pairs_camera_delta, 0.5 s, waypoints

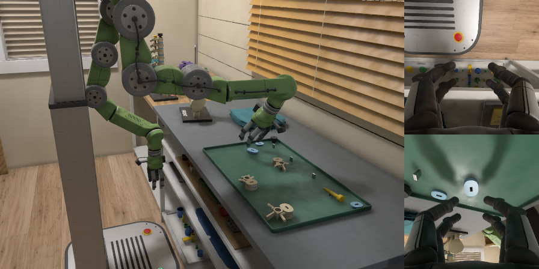R 184 15 1291, -36 69 63, -68 27 -68, 45, tips 19 -31 147, 18 30 147, -18 30 146, -18 -30 146. L -221 230 1618, -2 92 39, -35 -37 86, 59, tips 18 38 146, 18 -38 147, -18 -38 147, -18 38 147. Base. Camera 1320, 2 -92 -39

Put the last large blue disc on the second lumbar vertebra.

R: position x=-1 y=+22 z=+10 rotation rx=+0.1 ry=-1.6 rz=-0.8 grip=-1 thumb thumb_x=+0 thumb_y=+1 thumb_z=+0 index index_x=+0 index_y=-1 index_z=+0 middle middle_x=+0 middle_y=+0 middle_z=+0 ring ring_x=+0 ring_y=+0 ring_z=+0 | L: position x=+0 y=+0 z=+0 grip=+1 thumb thumb_x=+0 thumb_y=+0 thumb_z=+0 index index_x=+0 index_y=-1 index_z=+0 middle middle_x=+0 middle_y=+0 middle_z=+0 ring ring_x=+0 ring_y=+0 ring_z=+0 | base forward=+0 left=+0 turn_left=+0.0
